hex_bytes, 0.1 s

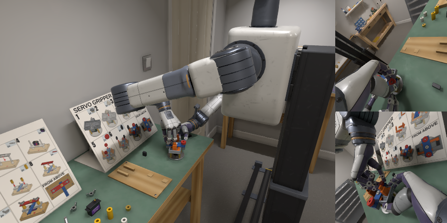R 37 544 906, -15 26 -95, -99 1 16, 47, tips 15 14 124, 24 76 125, 6 76 125, -10 43 56, -22 42 51. L -4 519 868, 0 100 0, -49 0 87, 13, tips 19 -34 124, 24 -60 125, 6 -62 125, -10 -43 55, -22 -42 51. Base. Camera 596, 0 39 92, 100 1 0

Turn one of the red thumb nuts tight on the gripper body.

800800800800800800AA28008008008008008008008008008008008008008008008058048007FE8037DBFFF82088182D80C7C78138007C081A800800800800800800800800800
